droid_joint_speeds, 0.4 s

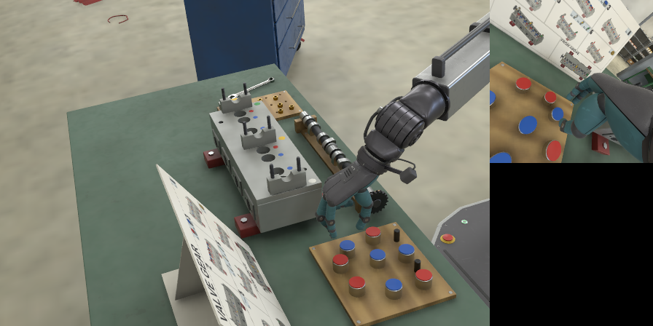R joints -28 86 211 -24 -57 43, 772 321 57, 0 0 -100, 99 -14 0, 41, tips 15 19 122, 24 76 123, 6 75 123, -9 31 78, -19 32 71. Torso joints 626. Base. Camera 1156 1193 850, -19 -82 -55, -95 29 -12

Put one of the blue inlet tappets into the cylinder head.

[-0.01, 0.00, 0.002, -0.01, -0.01, 0.03, 0.56, 0.000, 0.000, 0.000, 0.000, 0.000, 0.000, 0.000, 0.000, 0.000, 0.000, 0.000, 0.000, 0.000, 0.000, 0.000, 0.000, 0.000, 0.000, 0.000]
